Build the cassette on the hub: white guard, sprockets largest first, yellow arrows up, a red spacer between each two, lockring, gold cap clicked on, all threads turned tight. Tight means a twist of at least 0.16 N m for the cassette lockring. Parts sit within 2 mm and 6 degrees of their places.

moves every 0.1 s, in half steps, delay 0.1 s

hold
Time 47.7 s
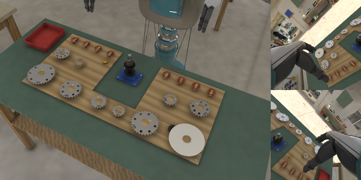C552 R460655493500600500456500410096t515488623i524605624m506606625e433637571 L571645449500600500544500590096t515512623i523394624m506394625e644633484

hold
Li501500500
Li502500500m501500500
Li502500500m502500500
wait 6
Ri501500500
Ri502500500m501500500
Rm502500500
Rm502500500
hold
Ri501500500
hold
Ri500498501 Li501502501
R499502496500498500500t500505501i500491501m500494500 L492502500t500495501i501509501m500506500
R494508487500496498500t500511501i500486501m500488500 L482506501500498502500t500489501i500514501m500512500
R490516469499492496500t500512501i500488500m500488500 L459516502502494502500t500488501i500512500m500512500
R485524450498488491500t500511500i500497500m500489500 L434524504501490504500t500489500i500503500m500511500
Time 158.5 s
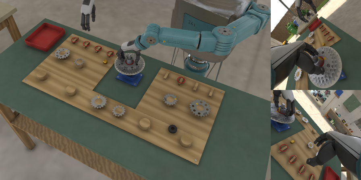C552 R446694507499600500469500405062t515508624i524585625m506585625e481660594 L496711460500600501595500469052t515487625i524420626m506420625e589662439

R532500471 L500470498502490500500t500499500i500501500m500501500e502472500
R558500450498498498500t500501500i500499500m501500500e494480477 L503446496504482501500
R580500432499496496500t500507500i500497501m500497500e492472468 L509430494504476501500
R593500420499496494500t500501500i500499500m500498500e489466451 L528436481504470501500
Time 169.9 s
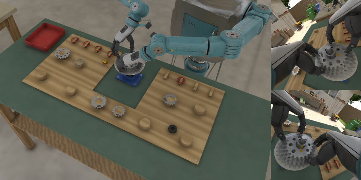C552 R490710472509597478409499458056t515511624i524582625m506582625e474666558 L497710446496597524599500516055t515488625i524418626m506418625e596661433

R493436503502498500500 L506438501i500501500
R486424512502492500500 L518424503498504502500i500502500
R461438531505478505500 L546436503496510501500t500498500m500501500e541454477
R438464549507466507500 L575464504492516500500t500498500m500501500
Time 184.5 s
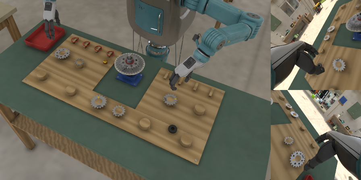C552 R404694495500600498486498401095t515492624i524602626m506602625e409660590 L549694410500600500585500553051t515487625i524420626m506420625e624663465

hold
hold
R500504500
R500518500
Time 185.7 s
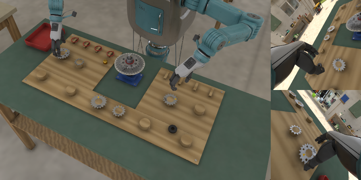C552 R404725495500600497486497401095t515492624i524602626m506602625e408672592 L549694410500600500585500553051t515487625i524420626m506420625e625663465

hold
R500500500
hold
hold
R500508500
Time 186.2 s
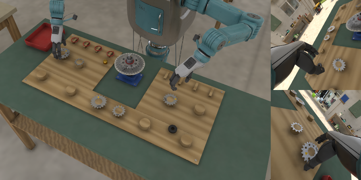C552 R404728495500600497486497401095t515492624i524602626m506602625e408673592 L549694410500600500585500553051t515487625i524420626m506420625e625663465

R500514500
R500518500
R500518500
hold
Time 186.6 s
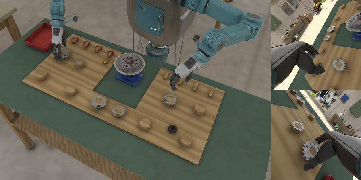C552 R404732495500600497486497401095t515492624i524602626m506602625e409675592 L549694410500600500585500553051t515487625i524420626m506420625e625663465

hold
hold
Rt500505500i500495500m500495500
Rt500510500i500490500m500490500
Rt500503501i500501500m500499500
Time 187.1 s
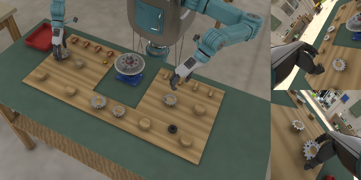C552 R404732495500600497486497401084t515497625i524596626m506597625e409675592 L549694410500600500585500553051t515487625i524420626m506420625e625663465

Rt500502500i500501500m500499500
Rt500504500i500499500m500499500
Rm500497500
hold
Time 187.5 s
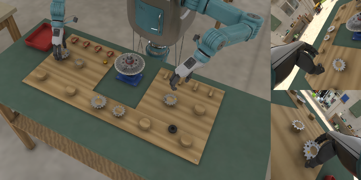C552 R404732495500600497486497401083t515499625i524597626m506597625e409675592 L549694410500600500585500553051t515487625i524420626m506420625e625663465

hold
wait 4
R500496500
R500490500
R500478500
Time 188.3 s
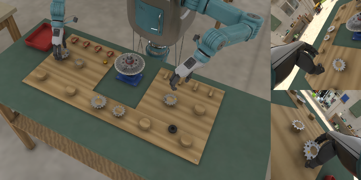C552 R404732495500600497486497401083t515499624i524596626m506596625e409675592 L549694410500600500585500553051t515487625i524420626m506420625e625663465

R500466500
R500464500
R500472500
R500484500
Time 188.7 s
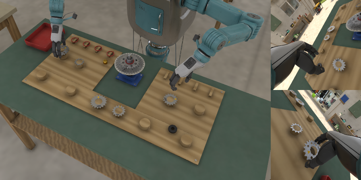C552 R404726495500600497486497401083t515499624i524596626m506596625e408673592 L549694410500600500585500553051t515487625i524420626m506420625e625663465

hold
hold
hold
R511494496500498500500
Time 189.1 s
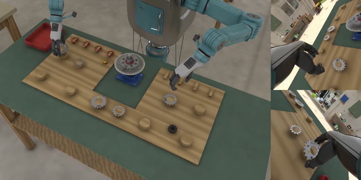C552 R404724495500600497486497401083t515499624i524596626m506596625e408672592 L549694410500600500585500553051t515487625i524420626m506420625e625663465

R524488490502496500500
R547478480504494501500
R568468472504492501500e504478468
R584460467504490501500e506472458
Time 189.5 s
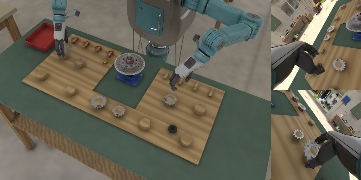C552 R412721492500600499489499401083t515499624i524596626m506596625e409671590 L549694410500600500585500553051t515487625i524420626m506420625e625663465

R590456464504490499500e510474449
R593456463504490499500e513476443
R593454463504490499500e518472440
R594456465506490501500
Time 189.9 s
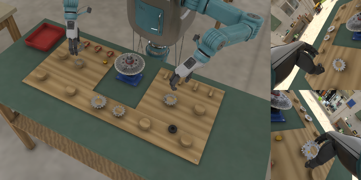C552 R431711484500600502497502400083t515499624i524596626m506596625e411665579 L549694410500600500585500553051t515487625i524420626m506420625e625663465

R595454463504488501500
R595454463504488499500
R593456463504490499500
R595460463504490501500e546464431
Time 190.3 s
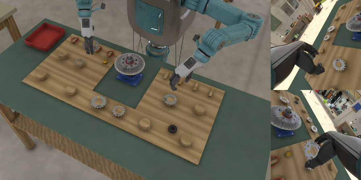C552 R451702477499600506505506400083t515499624i524597626m506596625e416660565 L549694410500600500585500553051t515487625i524420626m506420625e625663465

R597462463504488501500
R599470462504488499500
R599480462504490499500
R601488460504490501500
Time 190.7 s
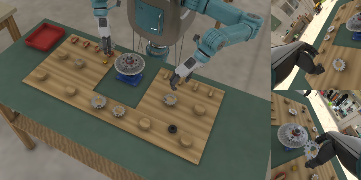C552 R472695469498600509513509401083t515499624i524597626m506596625e427653550 L549694410500600500585500553051t515487625i524420626m506420625e625663465

R599496462504490501500e573490439
R588506466502490500500e567494450
R568520472502492500500e554504461
R542538484
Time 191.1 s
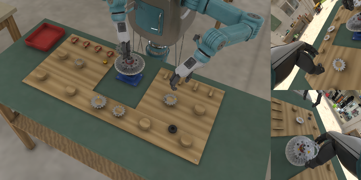C552 R492695461497599512520512403083t515499624i524597626m506596625e442651538 L549694410500600500585500553051t515487625i524420626m506420625e625663465

R520550492
R509544498
R504530501
R500516500
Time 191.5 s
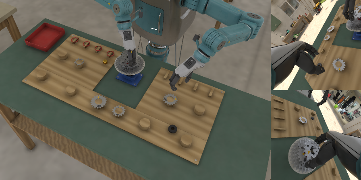C552 R496704460497599512521513403083t515499624i524597626m506596625e446656534 L549694410500600500585500553051t515487625i524420626m506420625e625662465

hold
hold
hold
R500502500500498500500
R500506502
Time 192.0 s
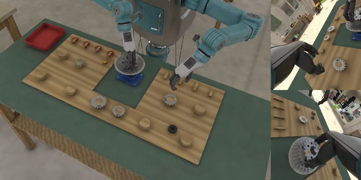C552 R496705460497599512521513403083t515499624i524597626m506596625e446657534 L549694410500600500585500553051t515487625i524420626m506420625e625662465

R500506502
R500504500
R502502500
R502502502
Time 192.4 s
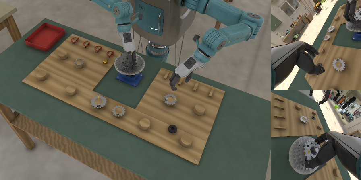C552 R496706460497599512522513403083t515499624i524597626m506596625e446658534 L549694410500600500585500553051t515487625i524420626m506420625e625662465

R499500504
R497500504498500500500
R499500504494500499500
R500502502490500498500t501502501i499498500
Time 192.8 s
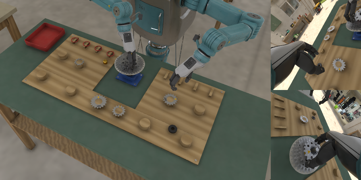C552 R496706460497599512522512403083t515499624i524597626m506596625e445658534 L549694410500600500585500553051t515487625i524420626m506420625e625662465

R500502502490500498500
R500502502492500500500
R500502500494500501500t500503500
R500500502494500499500
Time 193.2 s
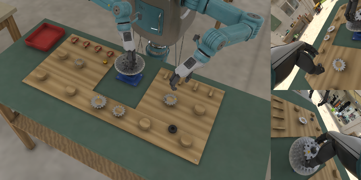C552 R496707460497600504522505403083t516499625i523597626m506596625e442658536 L549694410500600500585500553051t515487625i524420626m506420625e625662465

R500500502494500499500
R500502502496500499500
R500502502494500499500
R500502502492500499500
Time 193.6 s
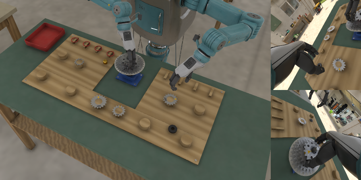C552 R496707460498600500522501402082t516499625i523597625m506596625e440659537 L549694410500600500585500553051t515487625i524420626m506420625e625662465

R500508502492500500500
R500512502494500501500t499502500i500499500e493500505
R500510500t500501500m500499500
R500504500t500499500i500501500m500501500
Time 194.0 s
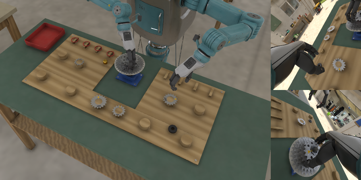C552 R496709460498600495522496402082t515499625i523597625m506596625e439659538 L549694410500600500585500553051t515487625i524420626m506420625e625663465

Rt500499500m500502500
Rt500498500i500502500m500502500
Rt500496500i500503500m500503500
Rt500494500i500503500m500504500
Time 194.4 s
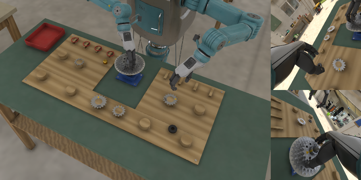C552 R496709461498600495522496402085t515498624i524598625m506598625e439659538 L549694410500600500585500553051t515487625i524420626m506420625e625663465

Ri500502500
hold
hold
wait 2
R500482500500498500500
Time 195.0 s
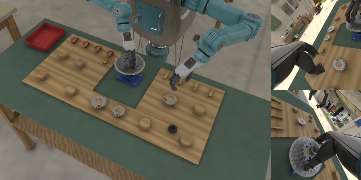C552 R496709460498600495522496403095t515492624i524602625m506602625e439659538 L549694410500600500585500553051t515487625i524420626m506420625e625663465

R498460502t500503500i500497500m500497500
R490438508500496498500t500508500i500491500m500492500
R476428518502494498500t500511500i500488500m500488500
R450448539502494500500t500511500i500489500m500488500
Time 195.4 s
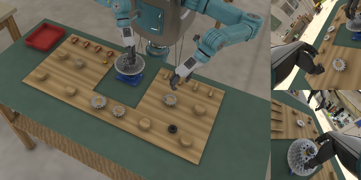C552 R495699462499600495524496403083t515498625i524595626m506596625e437654541 L549694410500600500585500553051t515487625i524420626m506420625e625663465

R425476561502492500500t500511500i500488500m500488500e435490565
R408498576502492498500t500503500i501500500m500497500e420504587
R401512583502492498500t500503500i500499500m500499500e422514597
R401526583502492500500t500501500i500498500m500498500
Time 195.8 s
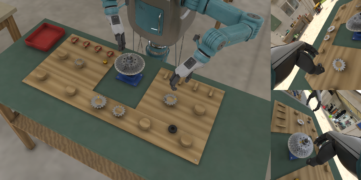C552 R481694473499600496529496404062t515508625i524584626m506585625e426654552 L549694410500600500585500553051t515487625i524420626m506420625e625663465

R403538581502492500500t500503500m500495500
R405544580502492498500t500504500i500495500m500495500
R403548579504492499500t500504500
R403548579504494501500t499500500i500500499m500499500e473532611
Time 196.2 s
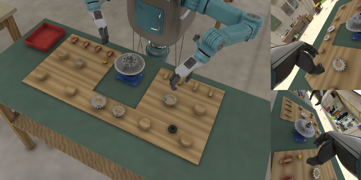C552 R460701490500600496534496406057t516510625i524582626m506581625e412661575 L549694410500600500585500553051t515487625i524420626m506420625e625663465

R405548580502494500500t500502500i500499500m500498500e483528611
R407548580502492500500t500501500m500499500e492526604
R406548578504492499500t500503499i500498500m500498499e500524594
R404546577504492499500t500501500i500499500m500501500e507520589
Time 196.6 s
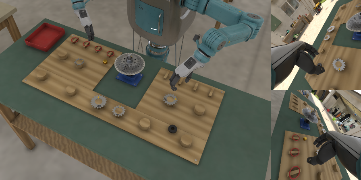C552 R437713509500600497540497408052t515513625i524580625m506579625e408669604 L549694410500600500585500553051t515487625i524420626m506420625e625663465

R408548576502492500500m500501500e512516578
R420556566502494500500
R437562551502494500500
R464556530
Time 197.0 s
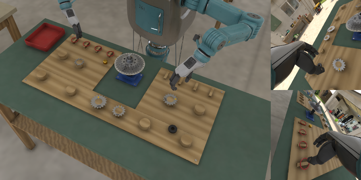C552 R419724524501600499545498411051t515513625i524579625m506580625e410673617 L549694410500600500585500553051t515487625i524420626m506420625e625663465

R486544512
R498526502
hold
hold
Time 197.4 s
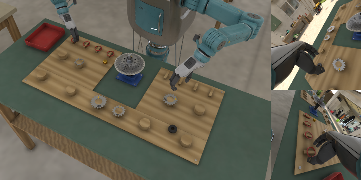C552 R416732527501600499546499411051t515513625i524579625m506580625e411675618 L549694410500600500585500553051t515487625i524420626m506420625e625663465

hold
R500500500
hold
R500504500
R500508500
R500514500
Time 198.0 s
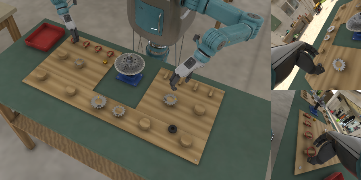C552 R416732527501600499546499411051t515513625i524579625m506580625e411675618 L549694410500600500585500553051t515487625i524420626m506420625e625663465

R500516500
R500514500
R498510500
R498506500
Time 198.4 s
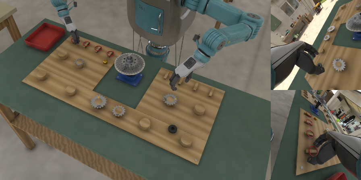C552 R416736527501600499546499411051t515514625i524579625m506580625e411676617 L549694410500600500585500553051t515487625i524420626m506420625e625663465

hold
hold
Rt500506500i500494500m500494500
Rt500511500i500490500m500489500
Rt500503500i500499500m500499500
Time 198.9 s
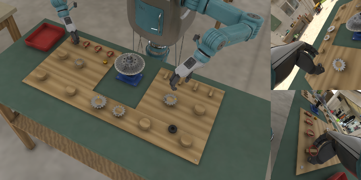C552 R416736527501600499546499411041t515518625i524574625m506574625e411676617 L549694410500600500585500553051t515487625i524420626m506420625e625663465

Rt500501500i500499500m500499500
Rt500502499i500498499m500498499
Ri500497500
Rm500498500
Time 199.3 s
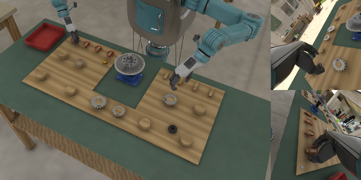C552 R416736527501600499546499411039t515519624i524573625m506573625e411676617 L549694410500600500585500553051t515487625i524420626m506420625e625663465

hold
R500494500
R500484500
R500468500
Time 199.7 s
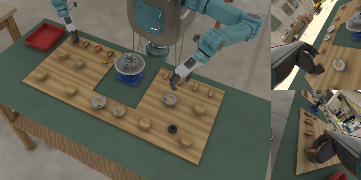C552 R416734527501600499546499411039t515519624i524573626m506573625e411676617 L549694410500600500585500553051t515487625i524420626m506420625e625663465

R500452498
R502450500
R502460500
R500476500
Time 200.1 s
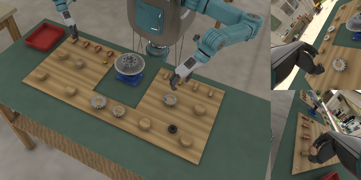C552 R416725527501600499546499411039t515519624i524573626m506573625e411673618 L549694410500600500585500553051t515487625i524420626m506420625e625663465

hold
hold
hold
R510496492
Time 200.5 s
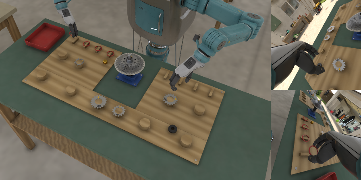C552 R416724527501600499546499411039t515519624i524573626m506573625e411673618 L549694410500600500585500553051t515487625i524420626m506420625e625663465

R519490483
R537480468502500502500e493488474
R553474455
R566468443504500503500
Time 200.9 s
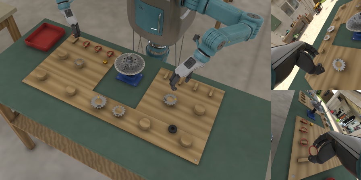C552 R421721522500600500546500411039t515519624i524573626m506573625e410672615 L549694410500600500585500553051t515487625i524420626m506420625e625663465

R575466439504500503500
R577462437502500502500
R577462435502500502500e500474416
R576462435504500503500
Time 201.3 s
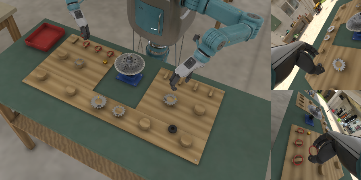C552 R437713509498600502546503411039t515519624i524573626m506573625e408669600 L549694410500600500585500553051t515487625i524420626m506420625e625663465

R575464437504500503500
R575464437502500502500
R575462437501500504500
R577462437502500502500e534462409
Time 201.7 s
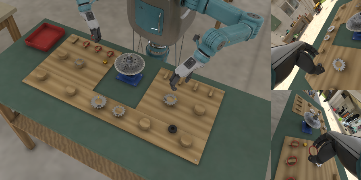C552 R453705496496600505545506411039t515519624i524573626m506573625e410663581 L549694410500600500585500553051t515487625i524420626m506420625e625662465

R577464435502500502500
R576466435502500502500
R577466435502500502500
R577472435502500502500
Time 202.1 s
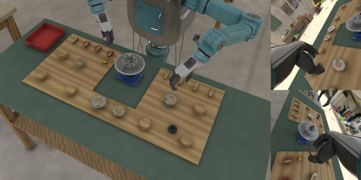C552 R472697480493600507545509411039t515519624i524573626m506573625e422655556 L549694410500600500585500553051t515487625i524420626m506420625e625663465

R580478434501500504500e570474424
R580486434501500504500e577480425
R577494435502500502500e580488432
R565508445502500502500e572498444
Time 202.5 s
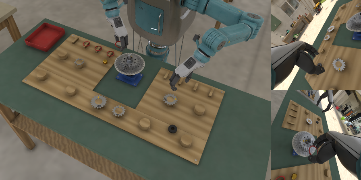C552 R487693468491599509545512412039t515519624i524573626m506573625e434651544 L549694410500600500585500553051t515487625i524420626m506420625e625663465

R551522457e557508458
R532540473e532520473
R515548487500500500500e513524486
R503542494e501518496
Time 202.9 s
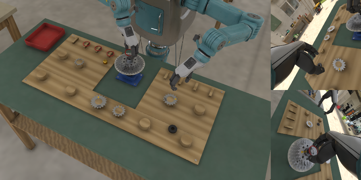C552 R497699460490599510545514412039t515519624i524573626m506573625e447653534 L549694410500600500585500553051t515487625i524420626m506420625e625663465

R500530498e496516499
R500516500e496508501
hold
hold
